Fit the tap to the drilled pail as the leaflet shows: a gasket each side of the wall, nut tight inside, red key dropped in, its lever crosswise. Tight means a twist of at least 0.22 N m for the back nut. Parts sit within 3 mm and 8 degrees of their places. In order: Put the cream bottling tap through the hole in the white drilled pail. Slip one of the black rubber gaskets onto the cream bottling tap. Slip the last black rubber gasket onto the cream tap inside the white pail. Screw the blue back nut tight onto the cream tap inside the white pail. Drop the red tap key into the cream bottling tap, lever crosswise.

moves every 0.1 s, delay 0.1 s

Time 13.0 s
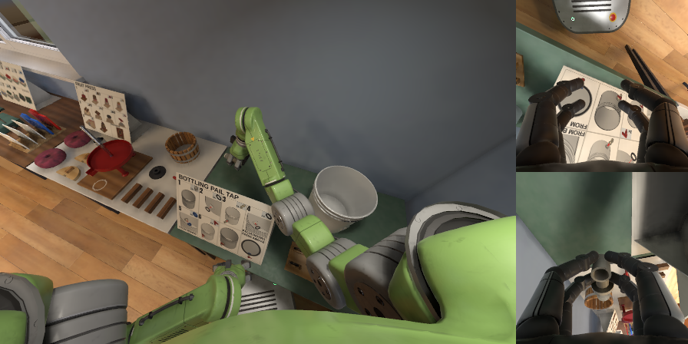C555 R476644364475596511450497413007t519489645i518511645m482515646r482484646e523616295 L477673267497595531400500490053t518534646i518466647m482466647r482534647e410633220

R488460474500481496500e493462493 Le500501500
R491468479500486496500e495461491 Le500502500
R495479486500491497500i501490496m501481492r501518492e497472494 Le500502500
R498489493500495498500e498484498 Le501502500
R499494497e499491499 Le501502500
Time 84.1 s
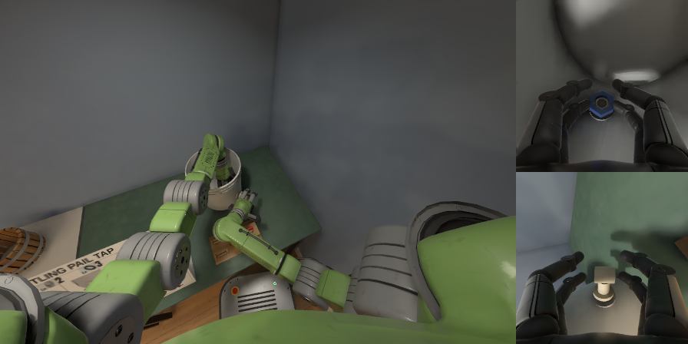C555 R489686341528561574476580445051t518467647i518534646m482534647r482466647e537641255 L466686353523589461537529588026t518521647i518479646m482477647r482523647e450608303

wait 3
R499500499
hold
R500499499
hold
Rt500504500i500496500m500496500r500504500
R501500500t500509500i500491500m500490500r500509500
Rt500512500i500488500m500488500r500512500
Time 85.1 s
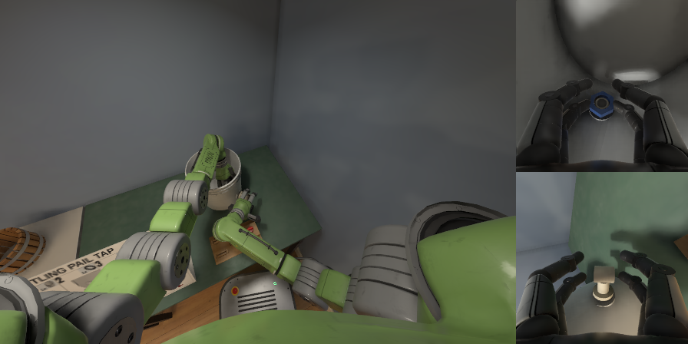C555 R489686341528561574476579444050t518467647i518533646m482533647r482467647e537641255 L466686353523589461537529588026t518521647i518479646m482477647r482523647e450608303

R501500500t500511500i500488500m500488500r500512500
R500500500t500504499i500495499m500494499r500506499
R500500500499500500500t500501500i500499500m500499500r500501500
R501499500495500502500t500501500i500499500m500499500r500501500
R501498500486500506500t500509498i500488497m500488497r500512497 L500499499500499499500
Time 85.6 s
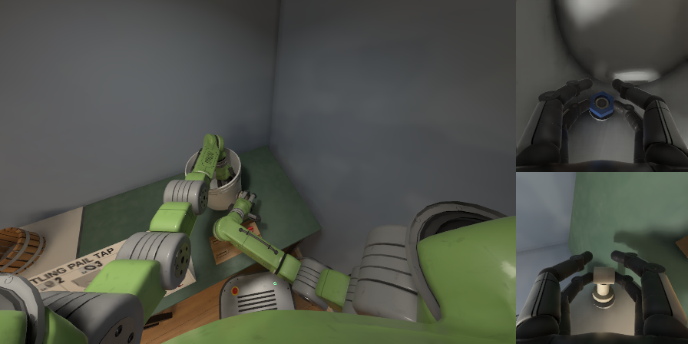C555 R489686341528561574476579444026t518479646i518521646m482521646r482480646e537641255 L466686353523589461537529588026t518521647i518479646m482477647r482523647e450608303

R502497501477501510500t500502500i500498500m500498500r500502500
R502496503468501514500t500504499i500493498m500492498r500507498
R502496504461500517500t500497502i500504502m500502501r500498501
R502497505458499519500t500498501
R503498506458500519500m500503501r500496502
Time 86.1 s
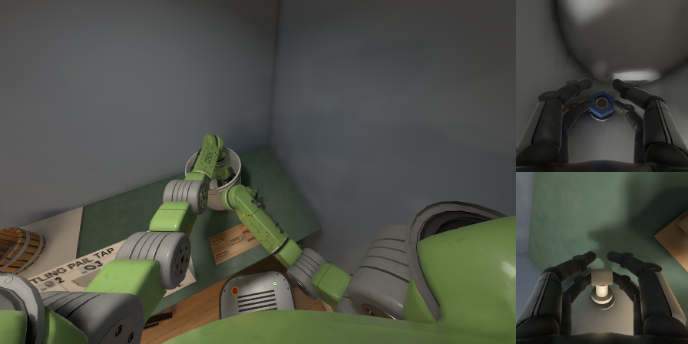C555 R490686342512593535463537415015t518484646i518515645m482516646r482485645e534637263 L466686353524589461536529589026t518521647i518479646m482477647r482524647e449608304

R503499506458500518500r500496502
R503499505459500518500
R503500505463500517500m500499499r500496501
R502501504467500514500m500498499
R502501502474501511500 L500499498499501499500
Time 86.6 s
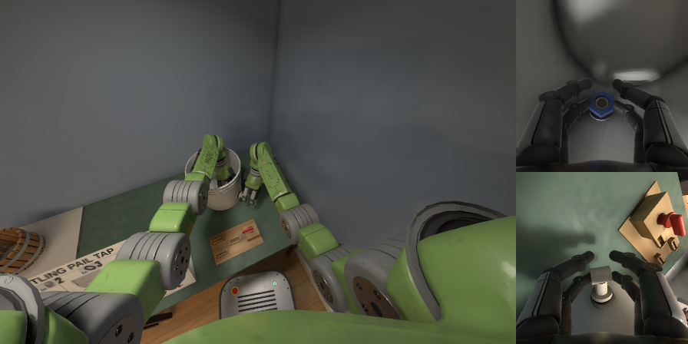C555 R490686343479590461465456417021t518482647i518519647m482521648r482482647e529624295 L466686353524589461536529589026t518521647i518479646m482477647r482523647e449608303

R502500500482501508500m500496499
R501500499491500504500m500495498 L499499497500500500500
Rm500495498
Rm500495498 L500499497
Rm500496499
